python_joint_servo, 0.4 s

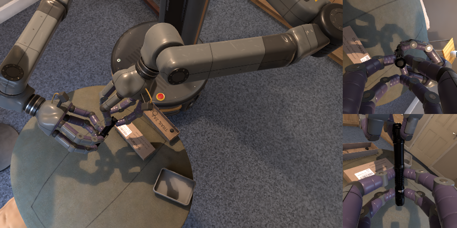R joints 49 -12 -33 52 84 -81 -18, 647 293 101, -31 88 -37, 74 47 49, 11, tips 22 -16 175, 22 15 174, -22 16 175, -22 -18 175. L joints -22 81 21 126 -111 59 4, 578 293 170, 59 -13 -79, 66 -48 57, 13, tips 23 16 175, 22 -16 175, -22 -6 175, -22 6 175. Torso joints 536. Camera 731 563 894, -35 -19 -92, -67 74 10
right.servo_j([0.859, -0.204, -0.573, 0.901, 1.460, -1.407, -0.315])
right.gripper.move(0.011)
right.move_thumb(0.022, -0.016, 0.175)
right.move_index(0.022, 0.015, 0.174)
right.move_middle(-0.022, 0.016, 0.175)
right.move_ring(-0.022, -0.018, 0.175)
left.servo_j([-0.381, 1.408, 0.362, 2.196, -1.945, 1.028, 0.064])
left.gripper.move(0.013)
left.move_thumb(0.023, 0.016, 0.175)
left.move_index(0.022, -0.016, 0.175)
left.move_middle(-0.022, -0.006, 0.175)
left.move_ring(-0.022, 0.006, 0.175)
torso.move(0.536)

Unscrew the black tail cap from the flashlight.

right.servo_j([0.860, -0.206, -0.574, 0.899, 1.458, -1.405, -0.308])
right.gripper.move(0.000)
right.move_thumb(0.022, 0.009, 0.163)
right.move_index(0.022, -0.020, 0.154)
right.move_middle(-0.022, -0.022, 0.153)
right.move_ring(-0.022, 0.016, 0.157)
left.servo_j([-0.264, 1.510, 0.241, 2.163, -1.883, 0.976, 0.851])
left.gripper.move(0.000)
left.move_thumb(0.022, -0.009, 0.163)
left.move_index(0.022, 0.020, 0.155)
left.move_middle(-0.022, 0.029, 0.152)
left.move_ring(-0.022, -0.028, 0.153)
torso.move(0.537)
